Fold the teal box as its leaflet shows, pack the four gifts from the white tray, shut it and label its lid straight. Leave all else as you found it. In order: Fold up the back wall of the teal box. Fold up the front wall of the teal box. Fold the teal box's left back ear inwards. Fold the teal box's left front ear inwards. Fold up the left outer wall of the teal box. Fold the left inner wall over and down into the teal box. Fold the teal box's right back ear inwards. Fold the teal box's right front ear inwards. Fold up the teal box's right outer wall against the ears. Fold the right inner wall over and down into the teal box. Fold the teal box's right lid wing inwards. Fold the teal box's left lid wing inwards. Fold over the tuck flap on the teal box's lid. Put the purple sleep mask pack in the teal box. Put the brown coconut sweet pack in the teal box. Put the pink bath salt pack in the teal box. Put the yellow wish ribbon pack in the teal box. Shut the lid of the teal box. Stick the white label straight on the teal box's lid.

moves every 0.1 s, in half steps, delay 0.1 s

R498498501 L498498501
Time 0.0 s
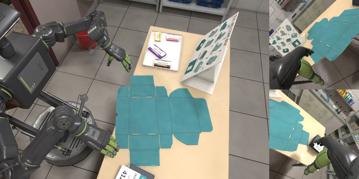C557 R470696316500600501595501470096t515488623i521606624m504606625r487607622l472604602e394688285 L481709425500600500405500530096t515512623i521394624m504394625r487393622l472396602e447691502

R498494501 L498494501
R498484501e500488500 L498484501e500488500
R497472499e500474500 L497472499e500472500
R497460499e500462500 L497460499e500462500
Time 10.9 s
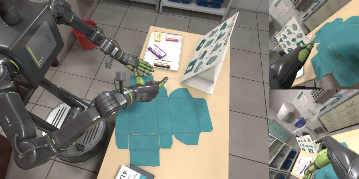C557 R519644363523514596595517475072t515488623i515605624m506544575r490540566l479539560e419664296 L501719419514599498402514513028t555396574i526360601m504346602r483355597l460379588e442709486

R531448471598516510500e496526506
R526456469618510526500e498530510
R522472475631500542500e502532514
R523484473635494551500e506534519
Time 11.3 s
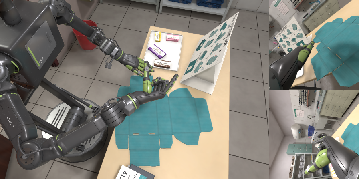C557 R526632356535443574586550497072t515488623i515605624m506544575r490540566l479539560e418670298 L501719419514599498402514513028t555396574i526360601m504346602r483355597l460379588e442709486

R530500463634492554500e507532521
R535522455634494554500 L498498501
R539550449635498556500
R538578451633500556500
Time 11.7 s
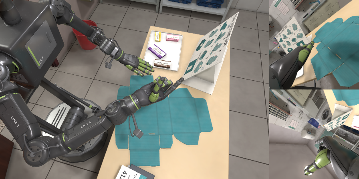C557 R535637343565424501561553558072t515488623i515605624m506544575r490540566l479539560e420676302 L501719419514599498402514513028t555396574i526360601m504346602r483355597l460379588e442709486

R535604459631502557500
R526622474627506557500e508526523
R513636490623510558500e507522521
R500642500617516559500e504520520
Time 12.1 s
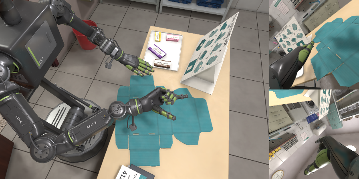C557 R542665335585485450551504586072t515488623i515605624m506544575r490540566l479539560e421682307 L501719419514599498402514513028t555396574i526360601m504346602r483355597l460379588e442709486

R489634496605522557500e504514515
R482612473587530552500e502504506
R477584442569536549500
R473562427556538545500
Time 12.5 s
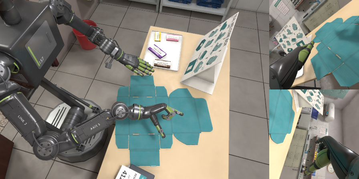C557 R538694329565554446573476564072t515488623i515605624m506544575r490540566l479539560e421683308 L501719419514599498402514513028t555396574i526360601m504346602r483355597l460379588e442709486

R466550430549536544500
R459542446546532541500
R457534462543528538500e502482488
R457528475539524535500e502480488
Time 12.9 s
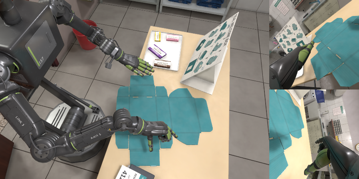C557 R529705317530586460592485536072t515488623i515605624m506544575r490540566l479539560e421680305 L501719419514599498402514513028t555396574i526360601m504346602r483355597l460379588e442709486

R458520483536522533500e501484491
R459512491534518529500e501486493
R461508495531514526500e501488493
R464504498527512521500e502492495
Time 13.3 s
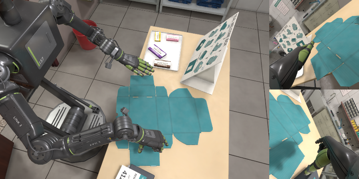C557 R519710315505598481598499521072t515488623i515605624m506544575r490540566l479539560e421677303 L501719419514599498402514513028t555396574i526360601m504346602r483355597l460379588e442709486

R470500502523510518500e501494497
R476496504518508516500e504490498
R482496503514506512500
R486496504510502509500
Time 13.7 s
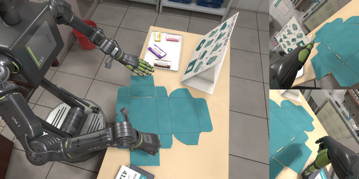C557 R514710316492600496599508515072t515488623i515605624m506544575r490540566l479539560e420675302 L501718419514599498402514513028t555396574i526360601m504346602r483355597l460379588e442709486

R490496502507502506500
R494496502
R496498502500500500500
hold
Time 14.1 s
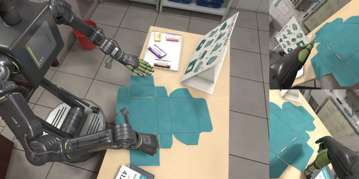C557 R512710316490599499598510515072t515488623i515605624m506544575r490540566l479539560e420675302 L501719419514599498402514513028t555396574i526360601m504346602r483355597l460379588e442709486

hold
hold
hold
R499496503
hold
R497496503
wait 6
R522534499 L522536501
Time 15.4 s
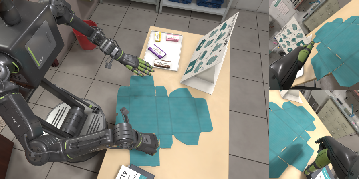C557 R512709316490599499598510515072t515488623i515605624m506544575r490540566l479539560e420675302 L501719419514599498402514513028t555396574i526360601m504346602r483355597l460379588e442709486

R543572499 L544572501
R546588502 L546588502
R538582501 L538584503
R520572500 L520574502
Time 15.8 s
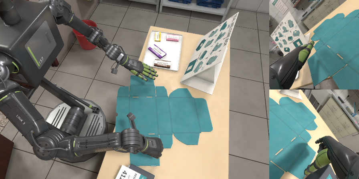C557 R520724316489599499598511515072t515488623i515605624m506544575r490540566l479539560e427678311 L510734419513599499402513513028t555396574i526360601m504346602r483355597l460379588e439710487

R504562500 L504562500
R498546501 L497548499
R496532502 L498534501
R498516501 L500518500
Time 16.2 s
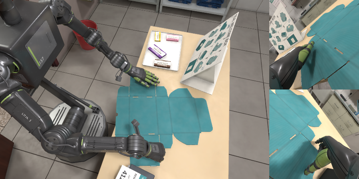C557 R522737316489599499598511515072t515488623i515606624m506544575r490540566l479539560e428681314 L511746419513599498402514513028t555396574i526359601m504346602r483355597l460379588e436712486

hold
R498508501499500503500 Li500498497
hold
Ri501501500 Li501498497m501503503
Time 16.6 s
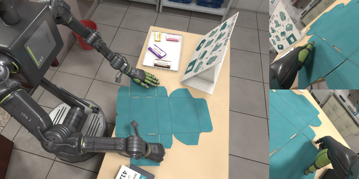C557 R522737316491600499599509515072t515488623i515605624m506544575r490540566l479539560e428682315 L512747419515599498402515513029t555396574i526358598m504346602r483355597l460379588e436713486

R494506501 L496500502i501498496
R490504502 L493496503i501498496m501502501
R484502503500502504500 L491494504i501498496m501500499
R472500505499504503500 L490494507501504502500i500499496m500499498
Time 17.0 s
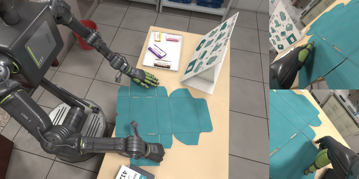C557 R521737316491600499599509514073t515488623i515608623m506544575r490540566l479539560e427682313 L511747419514599498402514513029t555396574i527357598m505347602r483355597l460379588e435713486

R465500509499506503500 L489496509500506500500i500500499e502492521
R461500510499506503500i501497501 L487496510500508500500i500500499m499500500
R459500511499508503500 L489496511500508500500
R455500513501510502500i501496501e466510476 L493498514500508500500m500500501
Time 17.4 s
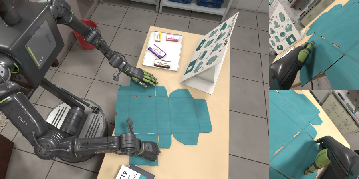C557 R514737318491600498599509509073t515488623i515608623m506544575r490540566l479539560e419686309 L509747421514599498403514518030t555396574i527356596m504347601r483355597l460379588e435711491

R450500515501512502500 L494498516500510500500i500500501
R445500519501512502500i500496502 L494498518500514500500
R443502520502512504500i500496501 L495498519500514500500
R443502520502514504500 L494496518498514501500
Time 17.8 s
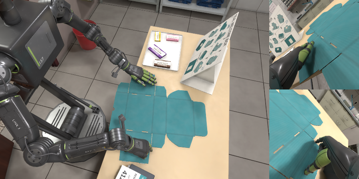C557 R504737322491600500600509500073t515488623i515607623m506544575r490540566l479539560e410689303 L508747425514599497405514527030t555396574i527356597m504346602r483355597l460379588e435708498

R443502520499514503500i500495501 L494498516498514501500i500500499
R444502522499514503500i500493502 L494498518500512500500
R445502524501512502500i500492503 L490498517500510500500i500500499
R447502523502510504500i501490503 L486500517500510500500
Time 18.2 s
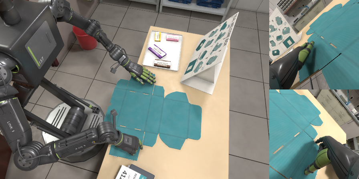C557 R493737326491600501599509490072t515488623i515605623m506544575r490540566l479539560e401691301 L507747428513599495408514536030t555396574i527356596m505346602r483355597l460379588e434705504

R451504523500506504500i501490503 L479500518500508500500i500500501m500500499
R459504522500504504500i501490503 L476498519
R470504517i501490503 L478498516m500501501
Ri501490502
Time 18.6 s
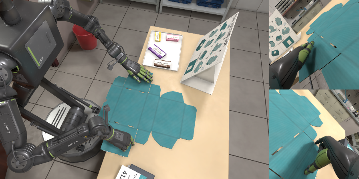C557 R485737330491600501599509487070t515488623i515601625m506544575r490540566l479539560e396693300 L502747432513599494409514539030t555396574i527356597m504346601r483355597l460379588e431703509

Li500500499
R494506501
Ri502493502 Li500500499
hold
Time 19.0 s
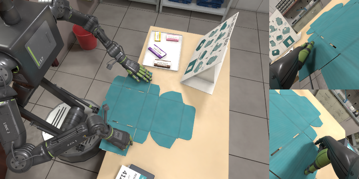C557 R485737330491600501599509487069t515488623i515599625m506544575r490540566l479539560e396693300 L502747432513599494409514539030t555396574i527357596m505346601r483355597l460379588e431703509

hold
R499482503 L508476499
R503460507500496504500 L518456497500502500500
R507458525500486500500i500503499 L528458503499508498500
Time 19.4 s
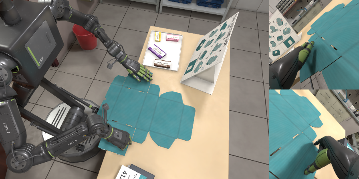C557 R485733331490599501599510488066t515488623i517593627m506544575r490540566l479539560e397692299 L504742432513599494409514539030t555396574i527357596m505347602r483355597l460379588e434702509

R503476547502474499500i499511497 L533476512496516495500
R500490561501466497500i499512497 L540490518493522494500
R500496567501464497500e519500509 L544500521491524493500
R500498567501466497500i499503499e522500510 L546504522491526493500
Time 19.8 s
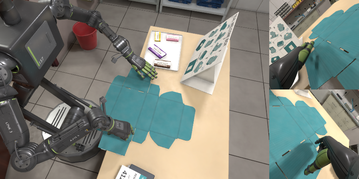C557 R486730343492600499599508511072t515488623i516605624m506544575r490540566l479539560e401691301 L513740435515598488417519552030t555396574i527357596m505347602r483355597l460379588e438695514

R500500567501466497500 L546504522491526493500
R499500568501464497500 L544504522491526493500
R500498565501464497500 L544504522491526493500
R498500562501468497500 L544502522492524492500
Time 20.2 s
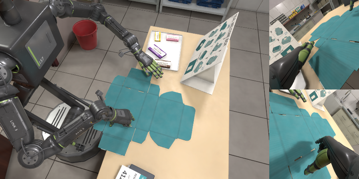C557 R486730357494600498593507537072t515488623i515606624m506544575r490540566l479539560e406692304 L523741439517596478430527566030t555396574i527357596m505347602r483355597l460379588e445685517

R500500556503470497500 L543502523492522492500e522494486
R498500557503468497500 L542504521492522492500
R500498561501468497500 L539506516492524492500
R500502561501468497500 L536508508492526492500
